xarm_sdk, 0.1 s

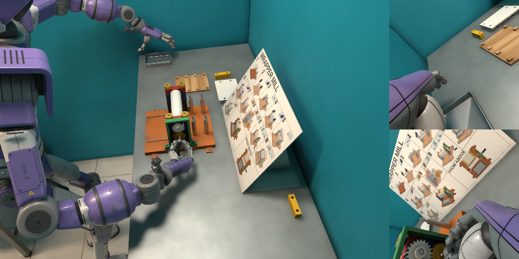R 436 -232 79, 34 94 -5, 86 -33 -40, 13, tips 14 31 124, 23 58 125, 6 59 126, -10 43 56. L 581 399 66, 0 1 -100, -94 34 0, 96, tips 15 36 106, 21 -129 107, 4 -131 108, -12 -131 105. Base. Camera 226 -927 878, 25 66 -71, 90 -42 -7
right.set_servo_cartesian([435.6, -231.8, 79.2, -96.5, -66.1, -13.7])
right.set_gripper_position(113)
right.move_thumb(14.3, 30.6, 124.2)
right.move_index(23.3, 57.6, 125.3)
right.move_middle(6.3, 59.2, 125.7)
right.move_ring(-9.9, 43.3, 55.9)
left.set_servo_cartesian([581.0, 399.2, 65.8, -180.0, 0.5, -109.9])
left.set_gripper_position(850)
left.move_thumb(15.1, 36.4, 106.0)
left.move_index(21.2, -129.5, 107.5)
left.move_middle(3.8, -130.6, 107.9)
left.move_ring(-12.3, -131.1, 104.6)
base.move(0.0, 0.0, 0.0)

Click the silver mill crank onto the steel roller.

right.set_servo_cartesian([437.3, -228.2, 79.2, -96.4, -66.1, -13.8])
right.set_gripper_position(0)
right.move_thumb(17.5, 54.4, 115.5)
right.move_index(21.3, 46.6, 121.3)
right.move_middle(5.3, 45.2, 118.7)
right.move_ring(-9.9, 43.4, 56.0)
left.set_servo_cartesian([581.0, 399.2, 65.9, -180.0, 0.5, -109.9])
left.move_thumb(14.4, 36.2, 106.5)
left.move_index(21.3, -129.6, 107.4)
left.move_middle(3.9, -130.0, 108.1)
left.move_ring(-12.1, -130.6, 104.6)
base.move(0.1, 0.1, 0.0)
